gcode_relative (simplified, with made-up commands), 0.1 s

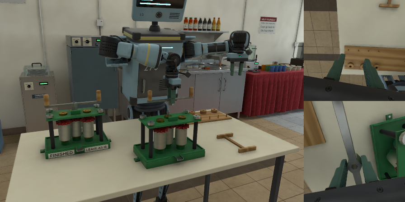R 402 -71 212, -1 1 -100, 100 -1 -1, 30. L 349 388 319, 0 1 -100, -22 -98 -1, 41. Base. Camera 1469 -644 540, -88 38 -27, 40 92 1

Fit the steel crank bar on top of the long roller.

T1 G91 G1 X18.4 Y-11.1 Z8.6 A-0.1 B-0.2 C0.1 S0.0
